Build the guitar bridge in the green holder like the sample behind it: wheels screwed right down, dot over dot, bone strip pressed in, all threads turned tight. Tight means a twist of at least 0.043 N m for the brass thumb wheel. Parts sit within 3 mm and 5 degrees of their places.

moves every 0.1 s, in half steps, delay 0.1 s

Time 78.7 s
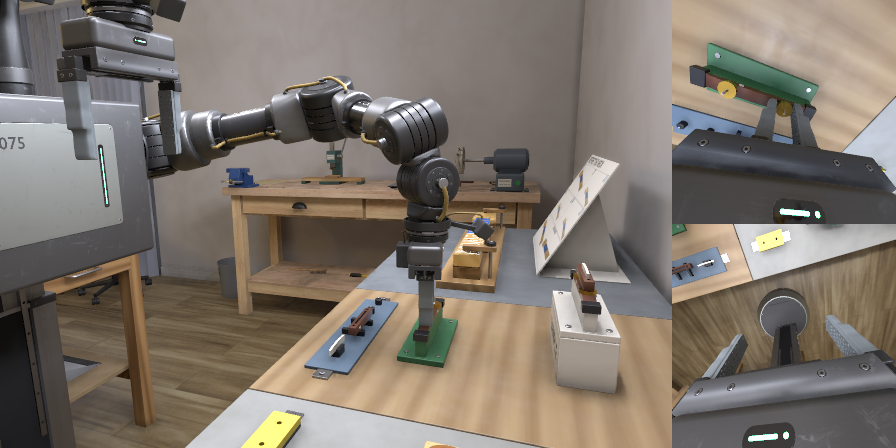C511 R443506380500600500462500408110e386419345 L533574422500600500476500403021e498489470

L500500500500550500500
L500500500500596500495e494476494
L500500500502626501500
L500500500502632501500
L500500500500634500500
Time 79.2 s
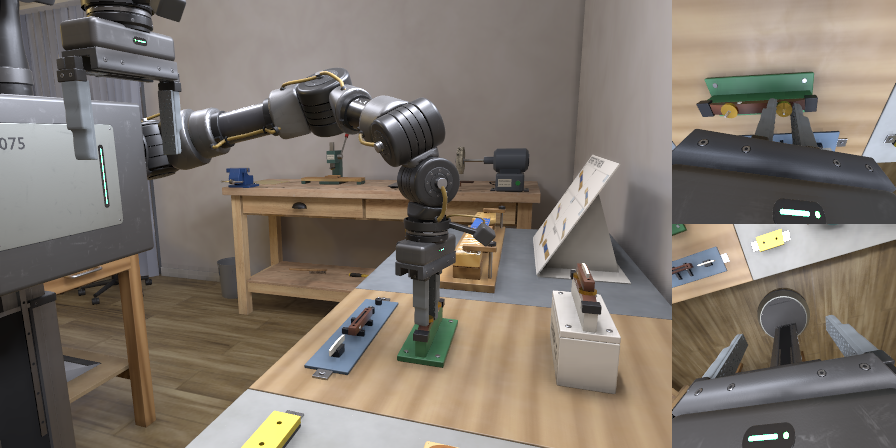C511 R443506380500600500462500408110e386420345 L533574422500600500430500429021e497486469

L500500500500634500500e497490497
L500500500500634500500e499498502
L500500500500634500500
L500500500500632500500e500500500
L500500500500632500500e500502500
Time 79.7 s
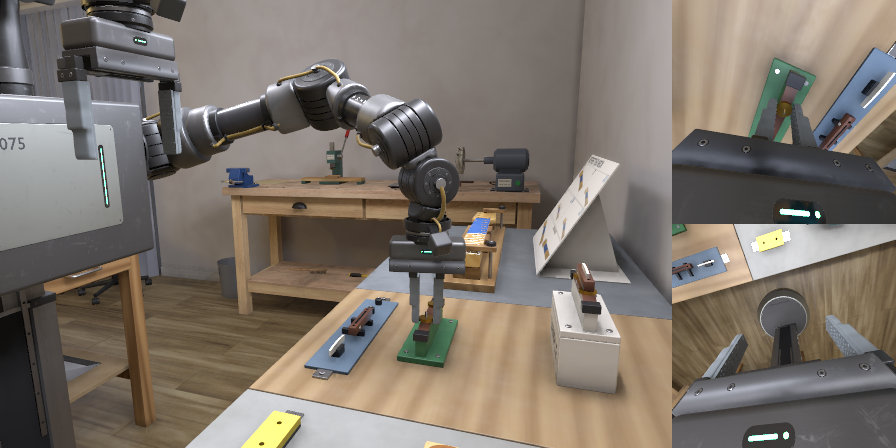C511 R443506380500600500462500408110e386419345 L533574422500600500405500533021e496483468

L500500500500634500500e501504503
L500500500500634500500e499498502
L500500500500634500500e499498502
L500500500500634500500e501502503
L501500498500632500500
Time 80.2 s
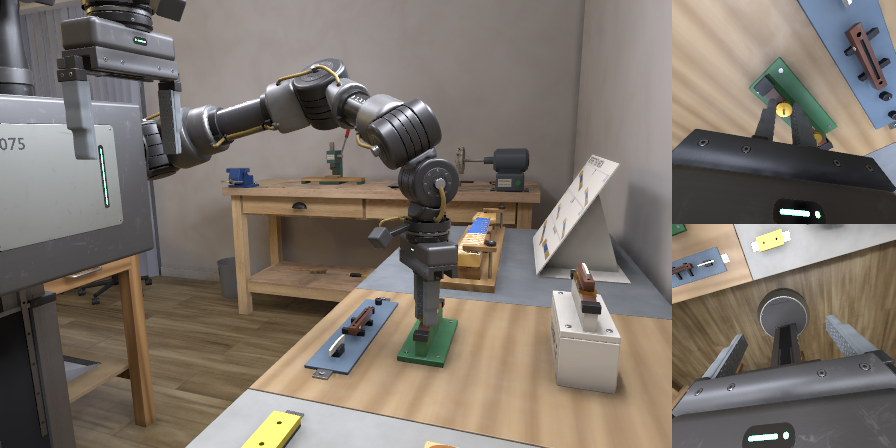C511 R443506380500600500462500408110e385420345 L533574422500600500500500600021e496483468

L501500498500632500500e499500502
L501500498498634499500e501502503
L501500498499634502500e501506503
L500500500500634500500e501502503
L500500500500634500500e501502503
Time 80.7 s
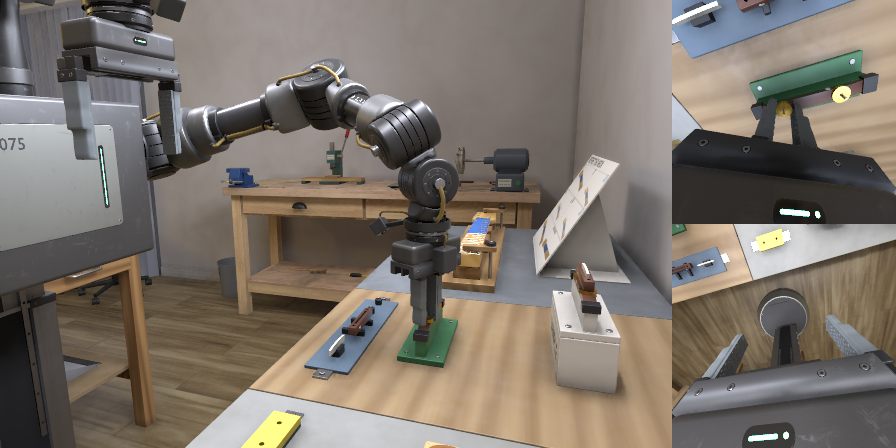C511 R443506380500600500462500408110e385420345 L533574422500600500584500554021e496483468

L501500498498634499500e501498504
L501500498499634502500e499498497
L501500498500634500500
L500500500500626500500
L500500500500584500500
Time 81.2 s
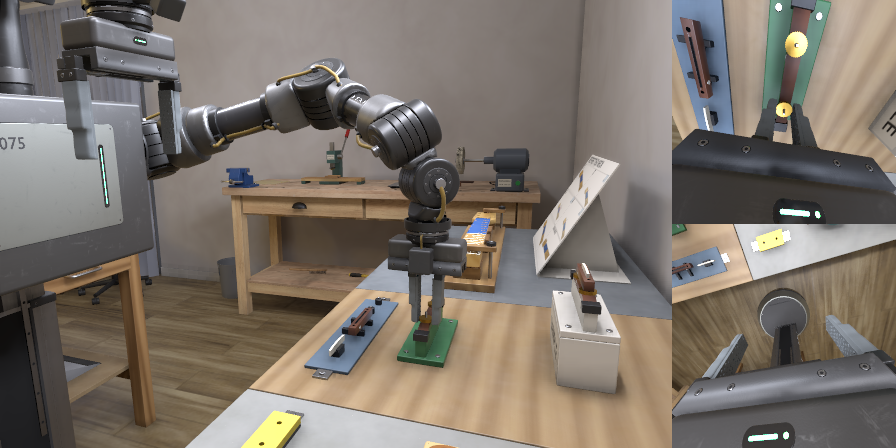C511 R443506380500600500462500408110e386419345 L533574422500600500585500447021e495482468

L500500500500536500500
L500500500500508500500
hold
hold
L500500500500500500510
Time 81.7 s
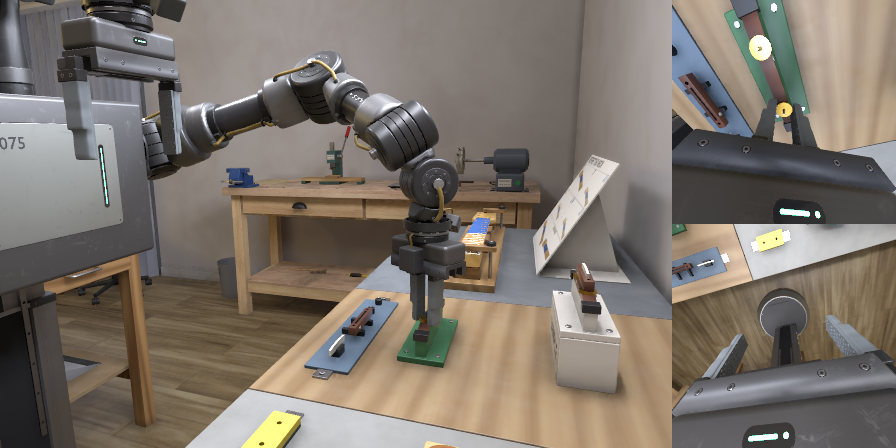C511 R443506380500600500462500408110e386419345 L533574422500600500560500420021e495480467

L500500500500500500508
hold
hold
L500498500500472500500
L500498500500424500500
L500500500500384500500
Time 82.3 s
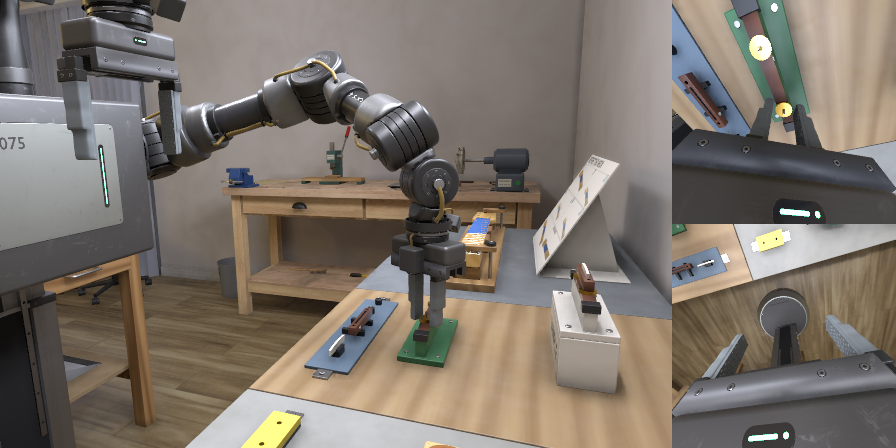C511 R443506380500600500462500408110e386419345 L533574422500600500568500427029e495481468

L500502500500370500500
L500500500500366500500
L500500500500366500500
L500500500500368500500e504516501
L500500500500366500500e500502500
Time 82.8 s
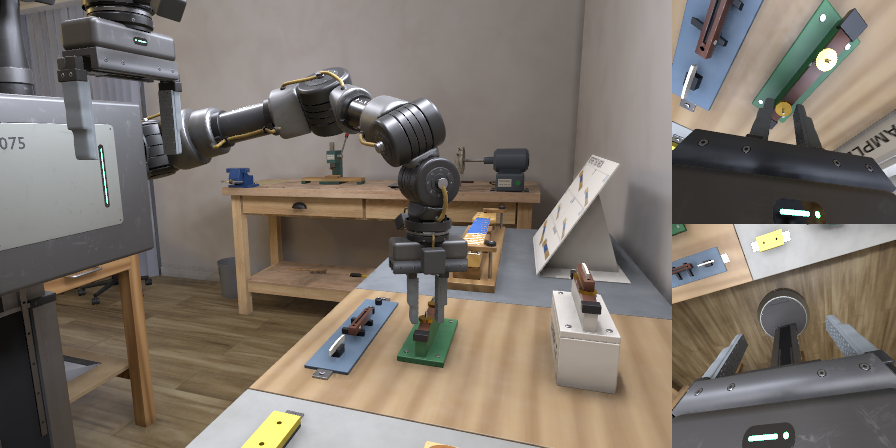C511 R443506380500600500462500408110e386419345 L533574422500600500599500516029e497487470

L500498500500368500500e499496497
L498498499500368500500e500500500
L498500499500366500500e500502500
L500500500500366500500e500500500
L500500500500366500500e501502498
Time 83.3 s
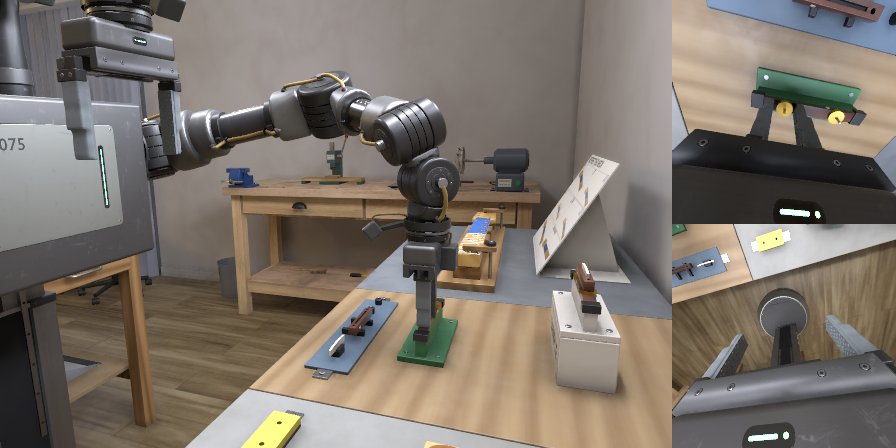C511 R443506380500600500462500408110e385420345 L533574422500600500529500596029e497488470

L500500500500366500500e501502498
L499500502500366500500e501500498
L499500502500366500500e500498500
L500498500500366500500e499498497
L500500500500366500500e499498497
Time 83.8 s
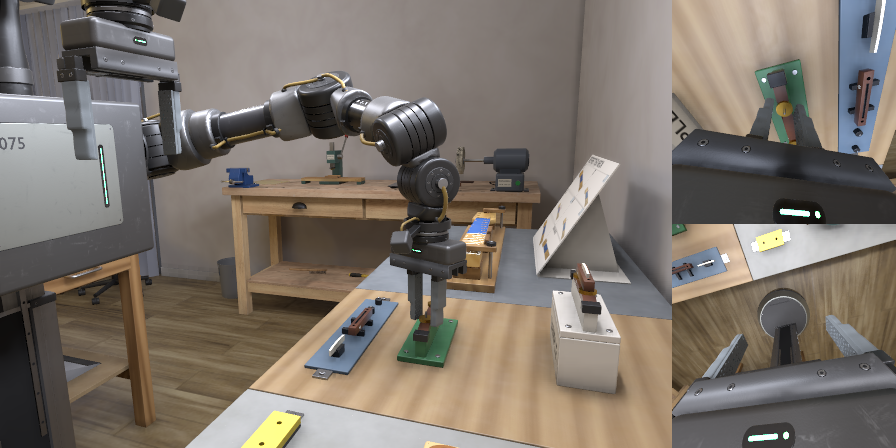C511 R443506380500600500462500408110e386419345 L533574422500600500426500567029e497488470

L500498500500366500500e499498497
L498500499500366500500e500500500
L498500499500368500500e501504498
L500500500500368500500e500502500
L500500500500366500500e500502500
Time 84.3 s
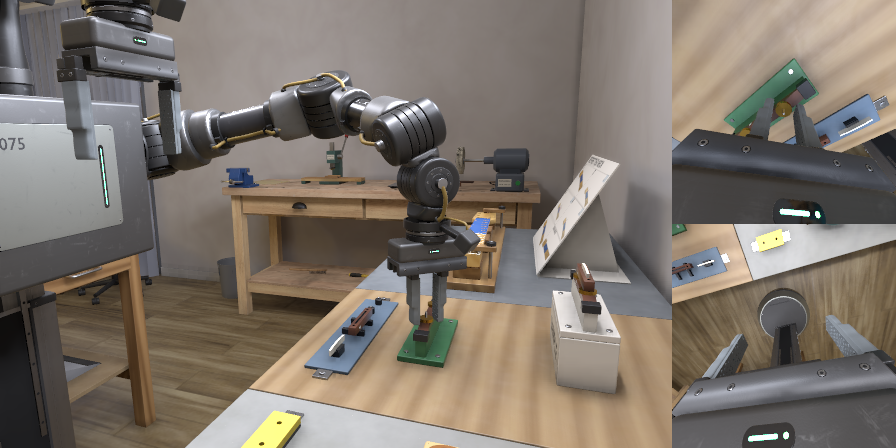C511 R443506380500600500462500408110e386419345 L533574422500600500407500462029e497488469

L500500500500366500500e500502500
L500500500500392500500
L500500500500442500500
hold
hold
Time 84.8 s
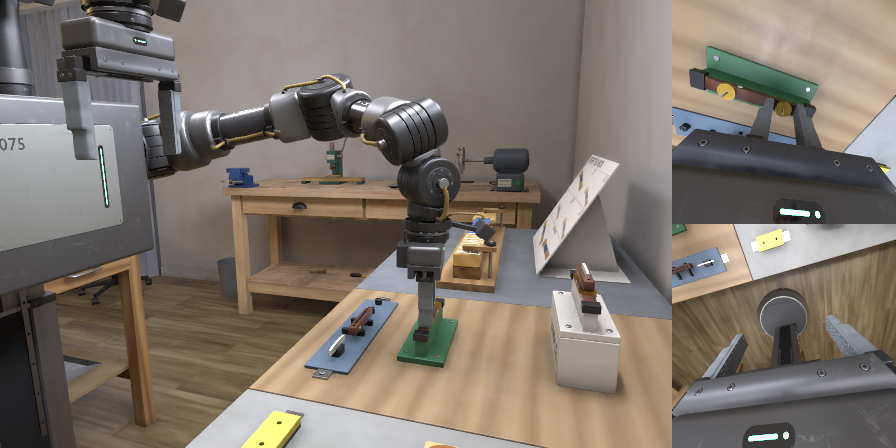C511 R443506380500600500462500408110e385420345 L533574422500600500475500403029e497489469

hold
L499500502500500500488
hold
hold
hold
hold
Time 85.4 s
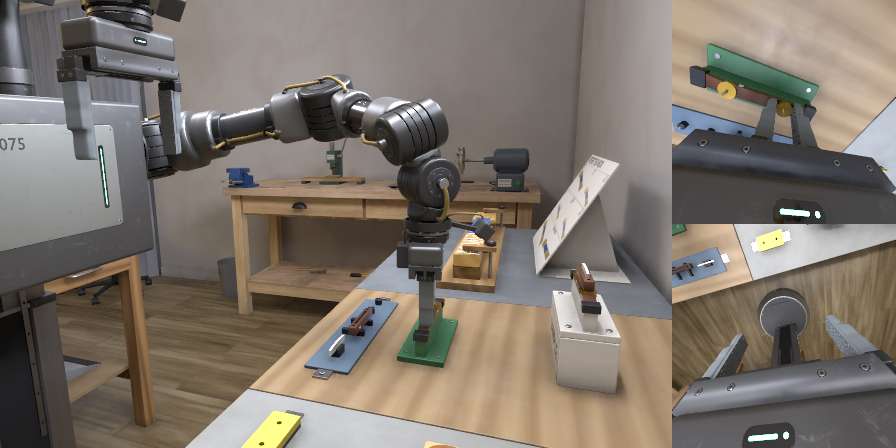C511 R443506380500600500462500408110e385420345 L533574422500600500475500403021e497489469

L500498500500500500494
L500498500500526500500
L500498500500574500500
L500498500500616500500e493472495
L500498500500632500500
L500498500500634500500
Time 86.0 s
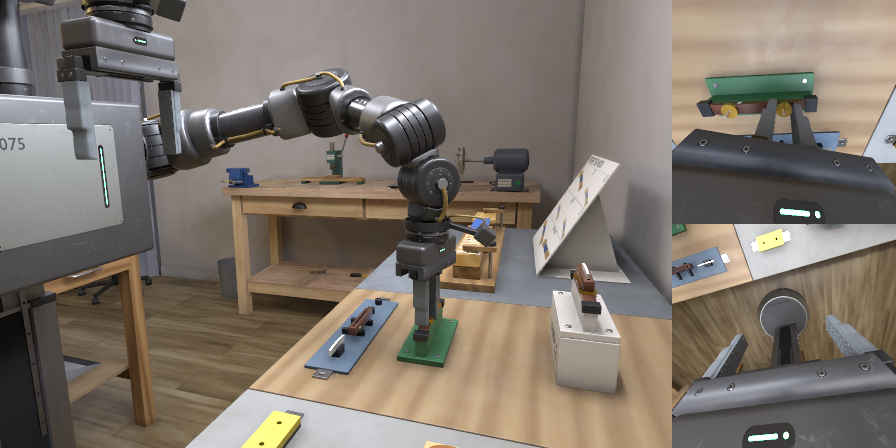C511 R443506380500600500462500408110e385420345 L533574422500600500430500429021e497487469

L500498500500632500500e495484496
L500498500500632500500e498494499
L500498500500632500500e500500500
L500498500500634500500e502504501
L500498500500634500500
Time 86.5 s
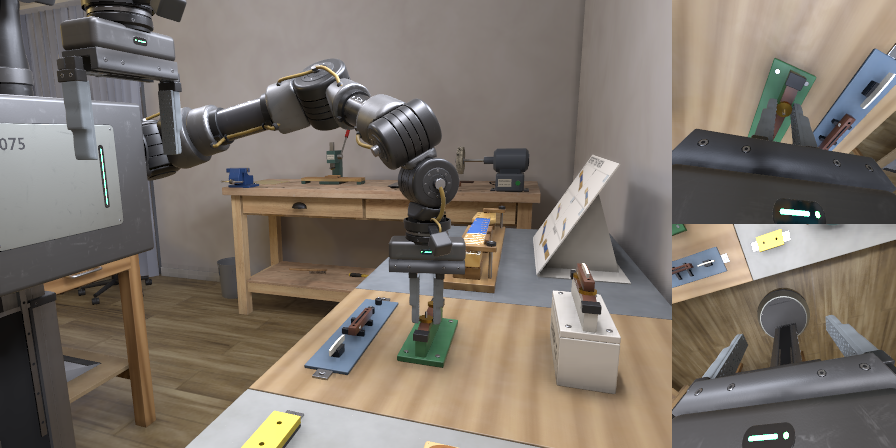C511 R443506380500600500462500408110e386420345 L533574422500600500405500532021e496483468

L502498501500632500500e498496499
L502498501500632500500e498498499
L502498501500634500500e501504503
L502498501500634500500e501504503
L502498501500634500500
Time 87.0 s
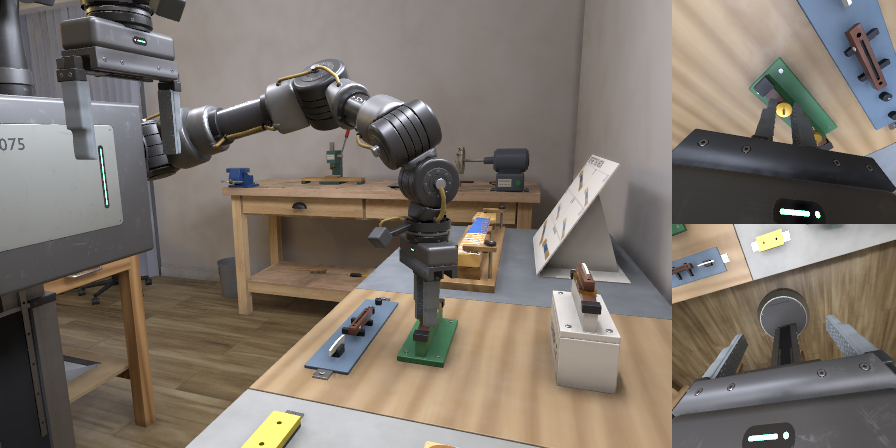C511 R443506380500600500462500408110e385420345 L532574422500600500488500599021e496483468

L503498499499634497500e499496502
L503498499499634497500e501498503
L501498498498632499500e503504503
L501498498500634500500e500502500
L501498498500634500500e499500502
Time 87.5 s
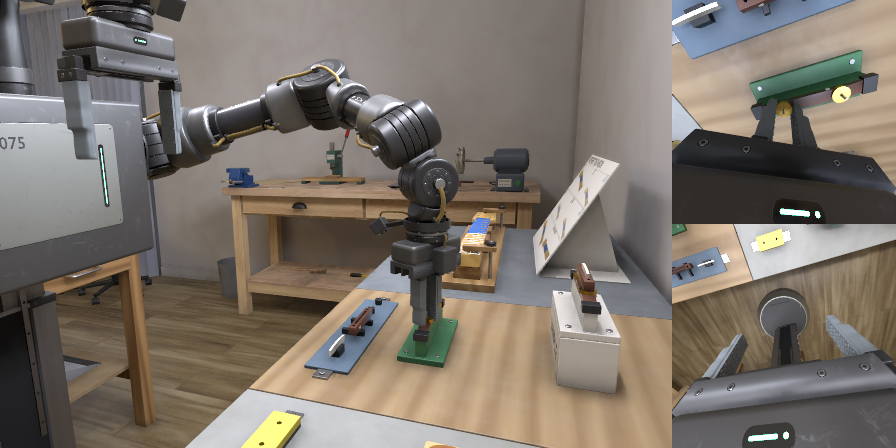C511 R443506380500600500462500408110e386419345 L533574422500600500584500554021e496483468

L501498498500634500500e499500502
L501498498500632500500e500500500
L501498498500634500500
L501498498500632500500
L501498498500606500500
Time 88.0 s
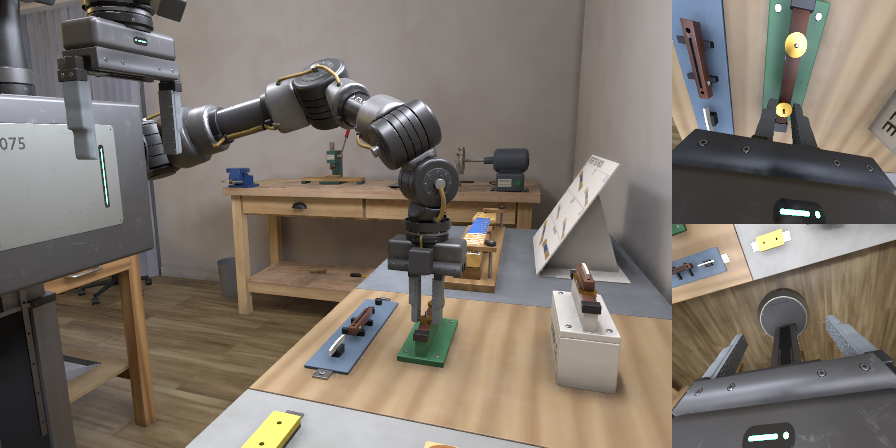C511 R443506380500600500462500408110e386419345 L533574422500600500585500447021e496483468

L501498498500560500500
hold
hold
hold
L500498500500500500510
L500498500500500500508
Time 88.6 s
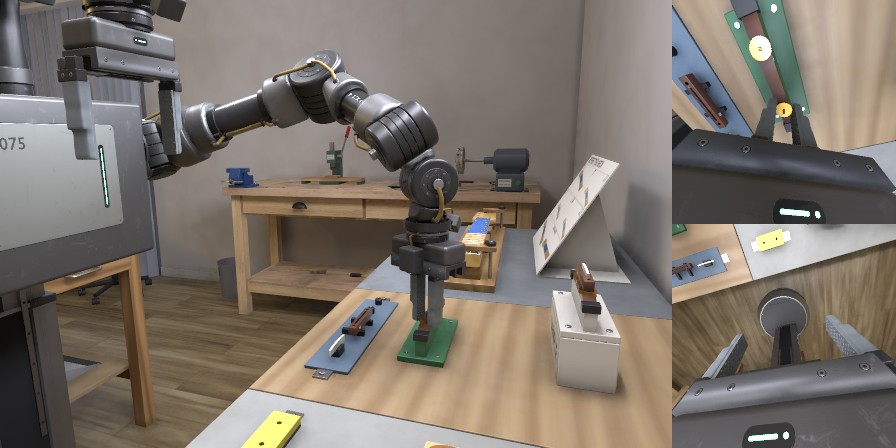C511 R443506380500600500462500408110e386419345 L533574422500600500560500420021e494480467

hold
hold
L498500499500490500500
L498500499500450500500
L500502500500402500500
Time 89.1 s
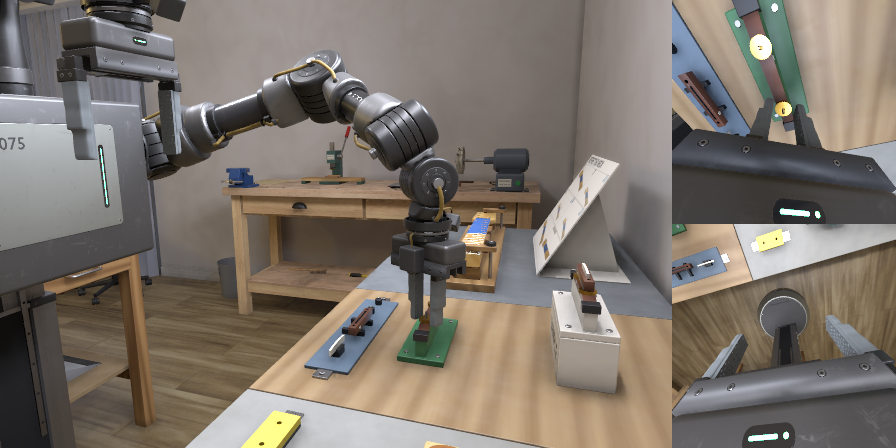C511 R443506380500600500462500408110e386419345 L533574422500600500563500422029e495480467

L500500500500374500500
L500502500500366500500
L500500500500366500500
L498500499500366500500
L500498500500368500500e503512503
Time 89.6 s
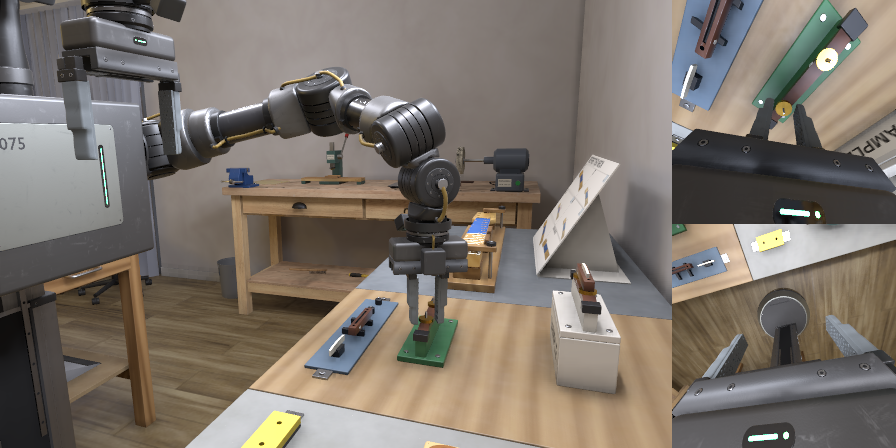C511 R443506380500600500462500408110e386419345 L533574422500600500599500516029e497486469

L500500500500366500500e501502504
L500500500500368500500e499494504
L500500500500368500500e499498502
L500498500500366500500e500500500
L500500500500366500500e500500500
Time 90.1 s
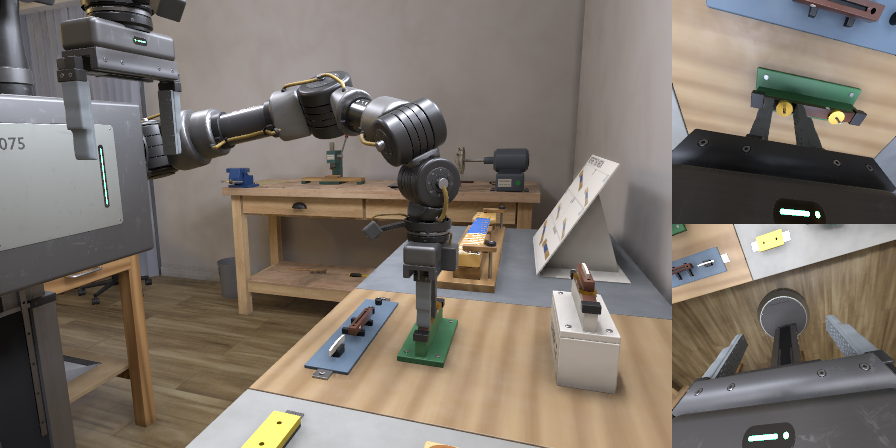C511 R443506380500600500462500408110e386419345 L533574422500600500528500596029e497488470

L499500502500368500500e499496502
L499500502500366500500e499496496
L500498500500366500500e499500496
L500498500500366500500e499498496
L498500499500368500500e501502498
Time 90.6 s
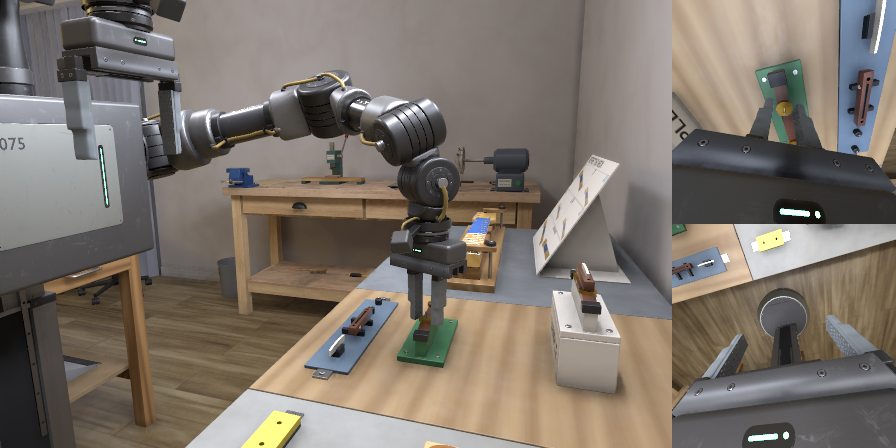C511 R443506380500600500462500408110e386420345 L533574422500600500426500567029e497487470

L500500500500366500500e501504498
L500500500500366500500e501504498
L500500500500366500500e500502500
L498498499500366500500e499496497
L497500501500366500500e500500500
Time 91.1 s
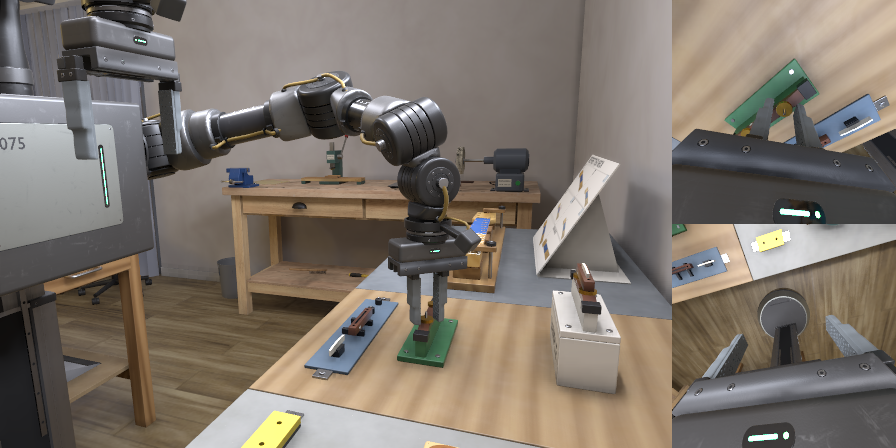C511 R443506380500600500462500408110e386419345 L533574422500600500408500462029e497488469

L500498500500368500500e499498502
L500500500500376500500
L500500500500416500500
hold
hold
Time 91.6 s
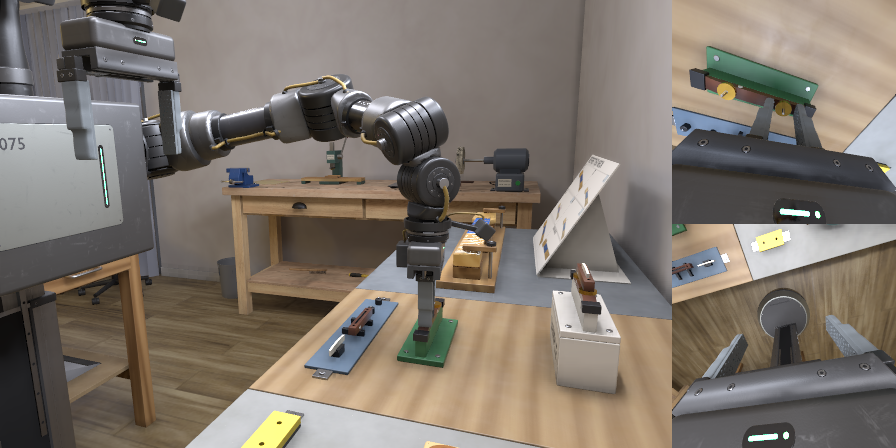C511 R443506380500600500462500408110e386420345 L533574422500600500475500403029e497489469

hold
L500500500500500500488
hold
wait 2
L500500500500508500500
L500500500500550500500e496484499
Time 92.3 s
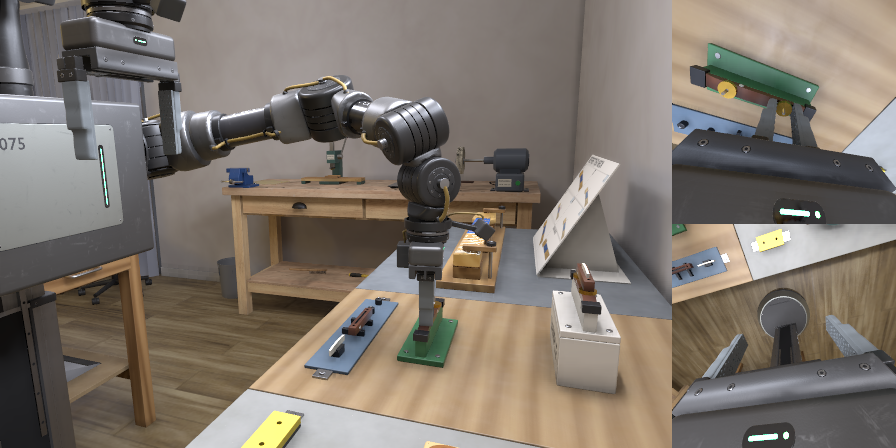C511 R443506380500600500462500408110e386420345 L533574422500600500476500403021e497489469

L500500500500598500495
L500500500500628500500
L500500500500634500500e492472493
L500500500500632500500
L500500500500632500500e497490497
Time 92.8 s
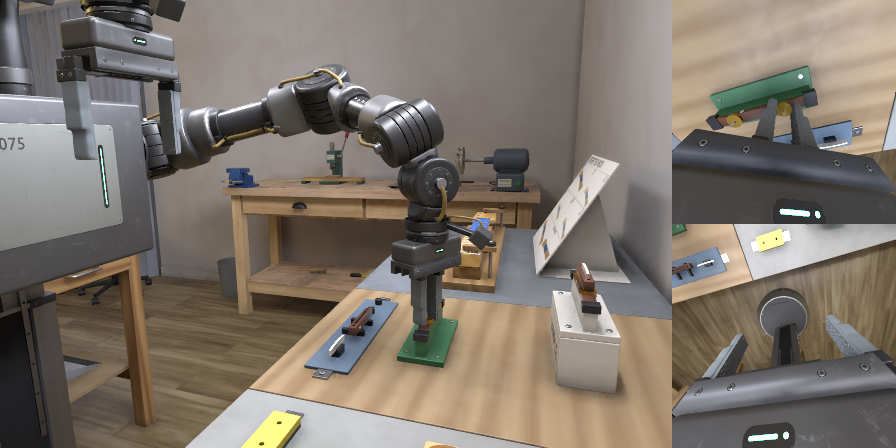C511 R443506380500600500462500408110e386420345 L533574422500600500416500446021e496484469

L500500500500632500500e502504501
L500500500500632500500e502504501
L500500500500634500500e500500500
L500500500500634500500e500500500
L500500500500634500500e500502500
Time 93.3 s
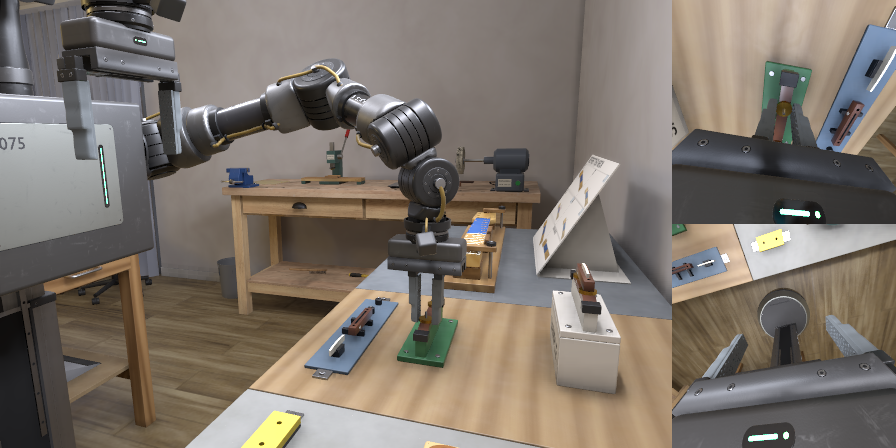C511 R443506380500600500462500408110e386419345 L533574422500600500415500552021e496483468

L502500501500634500500e501504503
L502500501500634500500
L502500501500632500500e500500500
L503500499500632500500e499500502
L503500499498634499500e501500504
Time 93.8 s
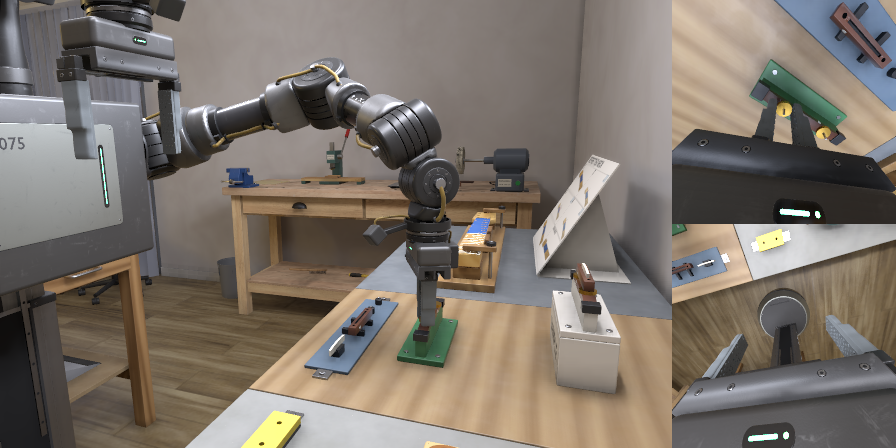C511 R443506380500600500462500408110e386419345 L532574422500600500510500599021e496483468

L501500498498634499500e501500503
L501500498498634499500e501500504
L501500498500632500500e500502500
L501500498500634500500e500502500
L501500498500634500500e499500502
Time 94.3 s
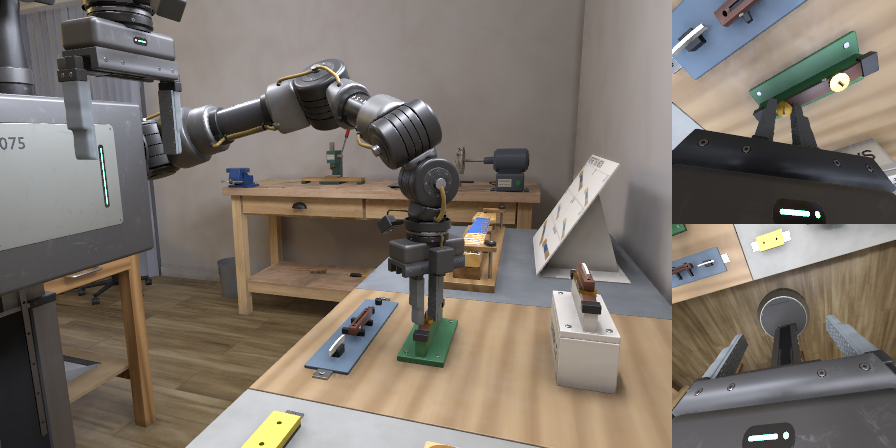C511 R443506380500600500462500408110e386419345 L533574422500600500594500534021e496483468

L501500498498636499500
L501500498500634500500e494486498
L501500498500624500500
L500500500500582500500
L500500500500538500500
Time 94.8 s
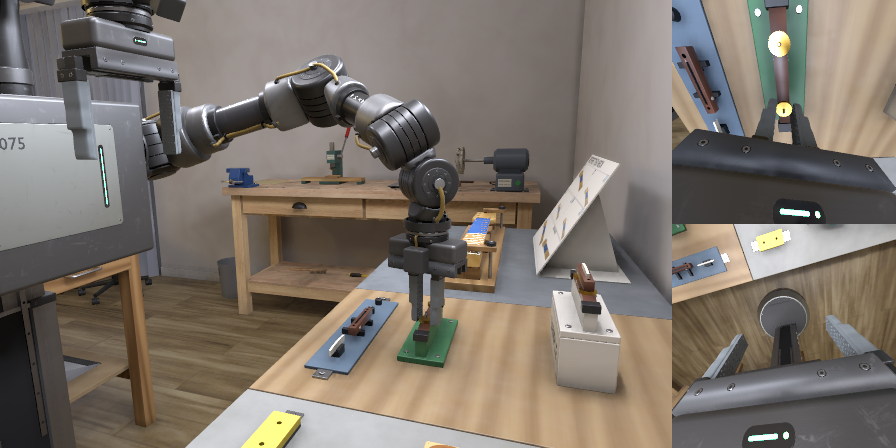C511 R443506380500600500462500408110e386420345 L533574422500600500572500431021e495481467

hold
hold
hold
L501500498500500500510
L501500498500500500508
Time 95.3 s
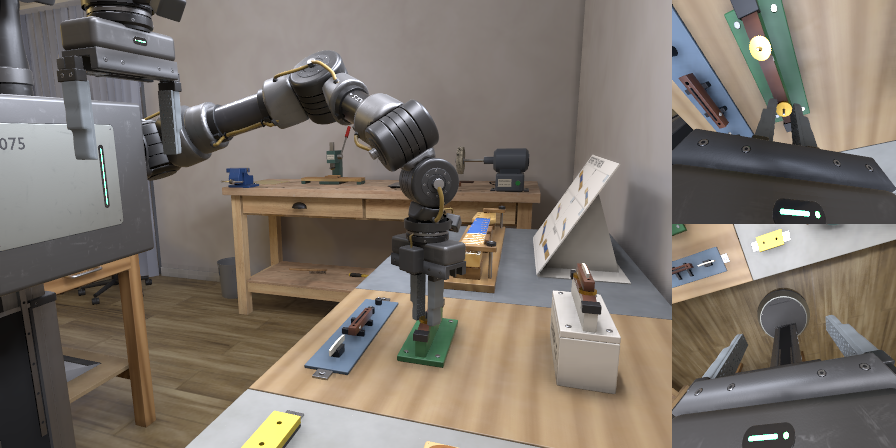C511 R443506380500600500462500408110e386419345 L533574422500600500560500420021e495480467

hold
L500500500
L499500502500472500500
L499498502500424500500
L498500499500384500500
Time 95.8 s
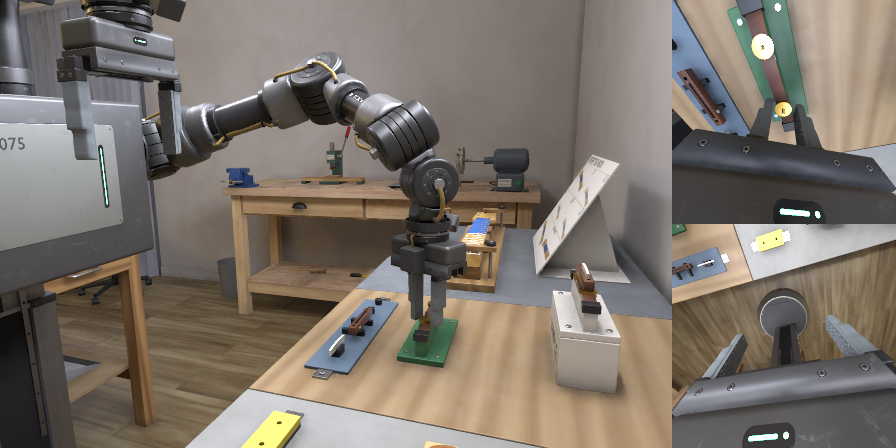C511 R443506380500600500462500408110e386419345 L533574422500600500568500427029e495480467

L500500500500370500500
L500500500500368500500
L500500500500366500500
L498500499500368500500e504516506
L499500502500366500500e501502503
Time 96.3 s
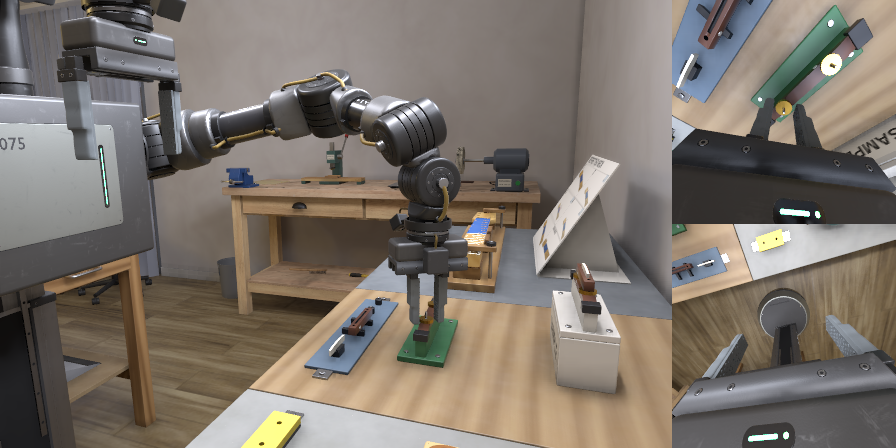C511 R443506380500600500462500408110e386420345 L533574422500600500593500538029e497488470

L500498500500368500500e499496502
L500500500500366500500e500500500
L500500500500366500500e499498496
L500500500500366500500e501502498
L500498500500366500500e501502498
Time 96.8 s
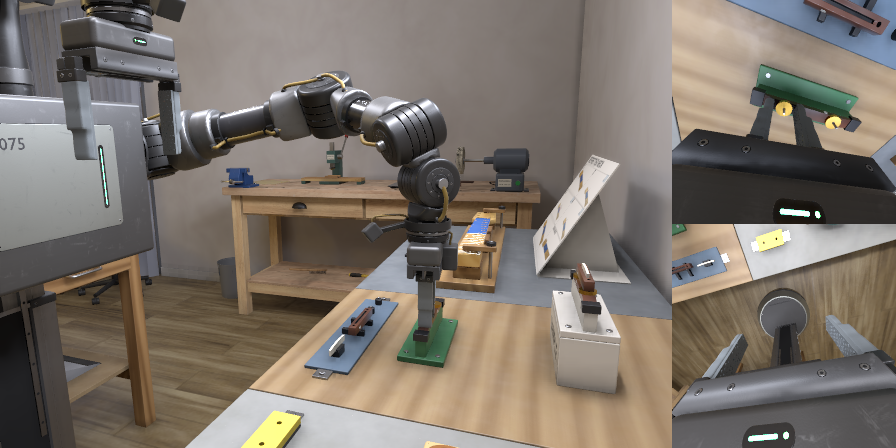C511 R443506380500600500462500408110e386420345 L533574422500600500518500598029e497488470

L500500500500366500500e500500500
L500500500500366500500e499498496
L498500499500366500500e500500500
L498500499500368500500e501502498
L499500502500368500500e499496496
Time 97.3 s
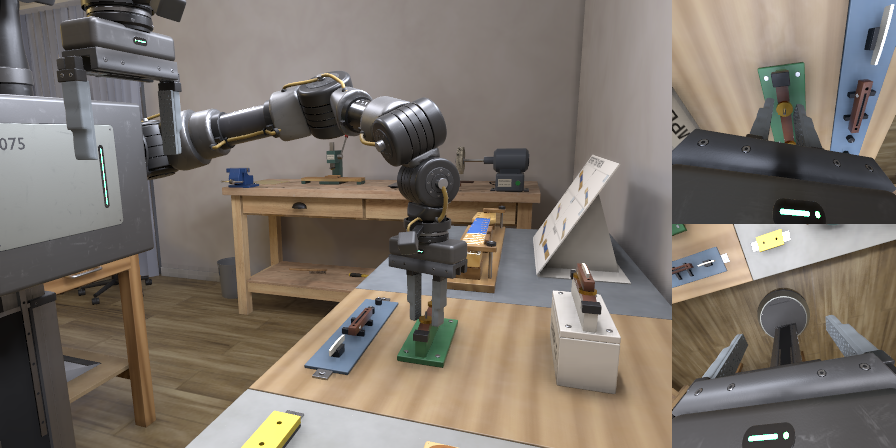C511 R443506380500600500462500408110e386420345 L533574422500600500419500558029e497488470

L500500500500366500500e499496497
L500498500500366500500e500502500
L500498500500366500500e500502500
L499500502500366500500e500500500
L500500500500366500500e500502500
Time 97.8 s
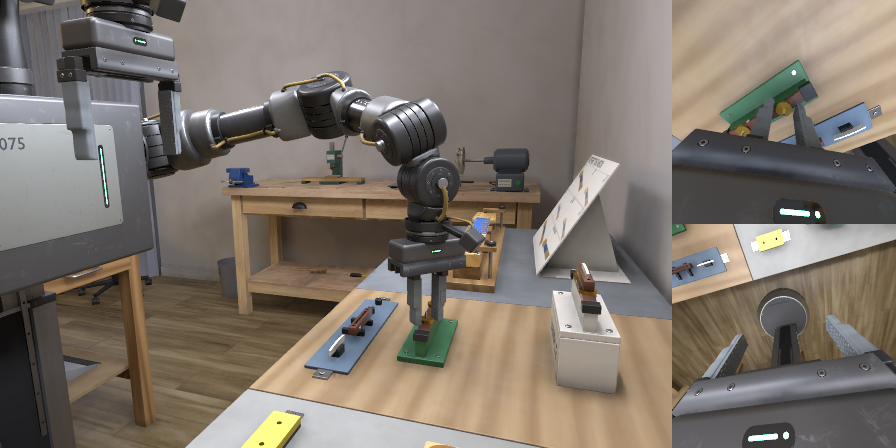C511 R443506380500600500462500408110e386420345 L533574422500600500412500452029e497488469

L500500500500366500500e500502500
L500500500500394500500
L500500500500440500500
hold
hold
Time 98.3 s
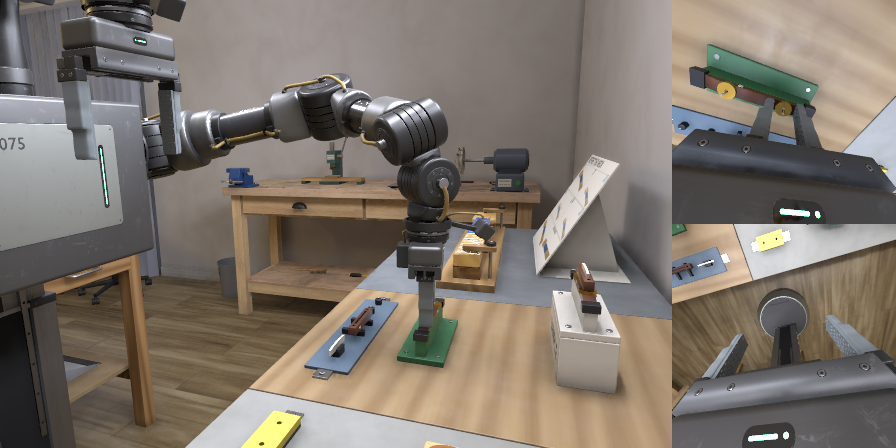C511 R443506380500600500462500408110e386419345 L533574422500600500475500403029e497488469

hold
L498498499500500500488
hold
hold
L500500500
hold
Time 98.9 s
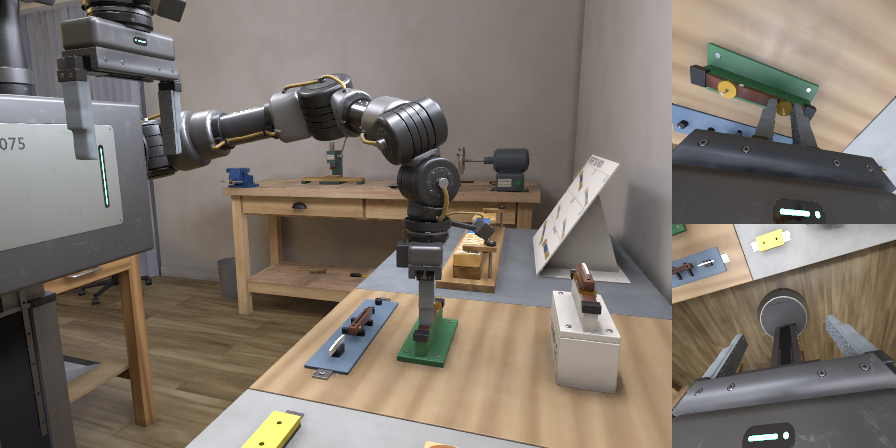C511 R443506380500600500462500408110e386420345 L533574422500600500476500403021e497488469

hold
L500500500500528500495
L500500500499576502500
L500500500500614500500e493474495
L500500500500630500500
L500500500500634500500
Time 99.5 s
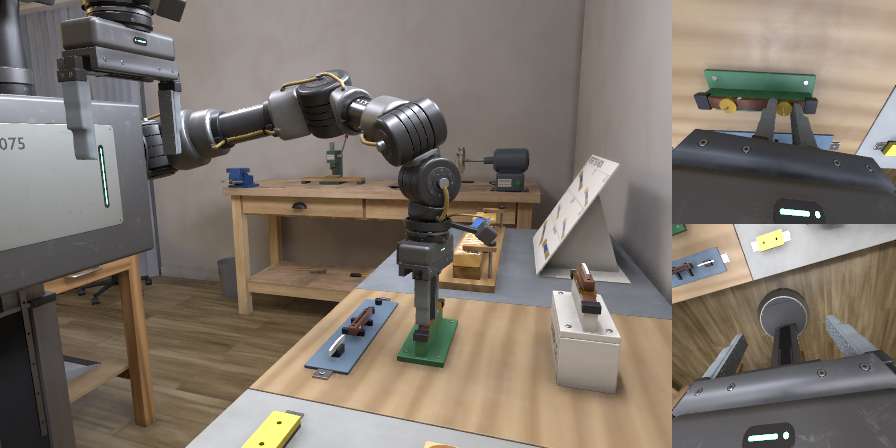C511 R443506380500600500462500408110e386420345 L533574422500600500438500421021e497486469

L500500500500634500500e496486494
L500500500500632500500e498494499
L500500500500632500500e501502503
L500500500500634500500e501504503
L500500500500634500500e501504503
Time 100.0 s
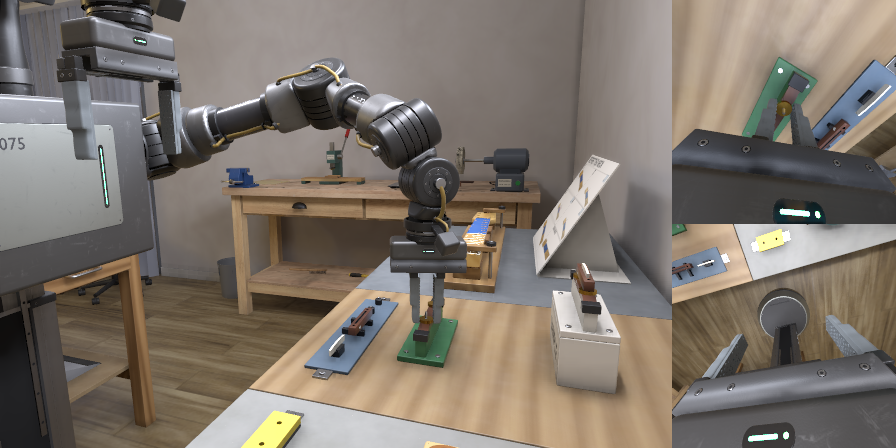C511 R443506380500600500462500408110e386419345 L533574422500600500402500521021e496483468

L500500500500632500500
L502500501500632500500e499498502
L500500500500634500500e501502503
L500500500500634500500e502506505
L500500500498634499500e501500503
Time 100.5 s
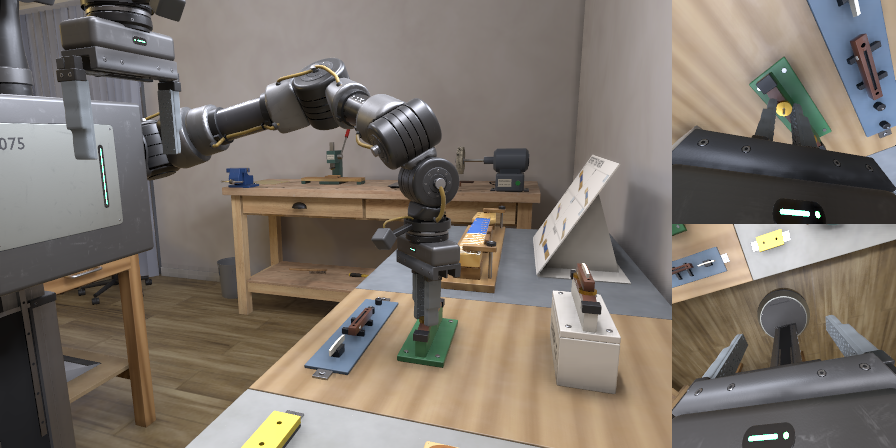C511 R443506380500600500462500408110e386419345 L533574422500600500477500597021e496483468

L501500498498634499500e500498500
L501500498500632500500e499498497
L501500498500632500500e501502498
L501500498500634500500e501504503
L501500498500634500500e499500502
